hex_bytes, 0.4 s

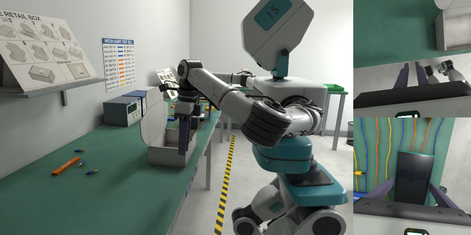R 157 428 1659, 0 100 0, 95 0 -32, 120. L 19 319 771, -8 100 3, 26 -1 97, 23. Base. Camera 461, 0 26 96, 100 1 0

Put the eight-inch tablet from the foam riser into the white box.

6F281857580080080024A800800800800800800D11800800800
